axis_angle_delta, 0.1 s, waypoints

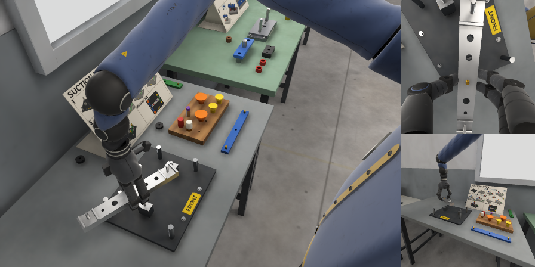R 634 197 130, -1 0 -100, -97 23 1, 34, tips 0 -30 176, 15 26 178, -15 26 178. Base. Camera 180 466 856, 43 -56 -71, -79 -61 0

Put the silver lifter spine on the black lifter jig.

position: 1.5 -5.2 0.0; rotation: 0.01 0.00 1.00 13.0; gripper: 1.9; thumb: 0.0 2.4 -0.8; index: 0.0 -1.8 -0.6; middle: 0.0 -1.7 -0.6
base: 0.1 0.0 0.0
